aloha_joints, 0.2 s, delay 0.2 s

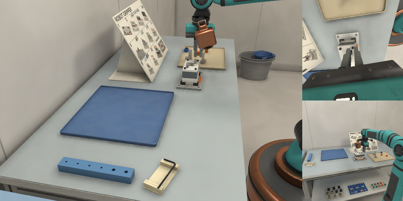R joints -14 -7 104 0 82 -96, 570 123 106, 0 0 -100, -94 -34 0, 11. Camera 254 1189 495, 39 -78 -48, -90 -44 -2
[-0.237, -0.123, 1.821, 0.001, 1.438, -1.684, 0.10]

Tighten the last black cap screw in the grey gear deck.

[-0.237, -0.121, 1.853, 0.001, 1.406, -1.784, 0.10]
